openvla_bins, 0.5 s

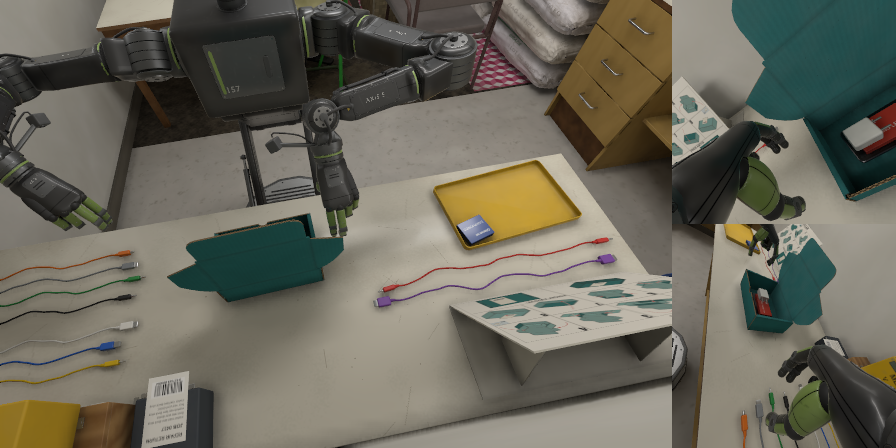R -527 -14 724, 5 52 85, 89 37 -27, 49, tips 15 15 125, 24 79 125, 6 79 126, -10 40 66, -22 39 59. L -7 -17 758, 5 53 85, -27 -81 52, 68, tips 15 -5 124, 24 -88 125, 7 -89 125, -10 -40 66, -21 -39 59. Base. Camera 755, -5 -52 -85

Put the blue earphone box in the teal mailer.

128 128 128 128 128 128 133 128 128 128 128 128 128 128 128 128 128 128 128 128 128 128 217 119 129 128 121 119 181 128 128 128 128 128 128 128 128 128 128 128 128 128 128 128 128 128 128
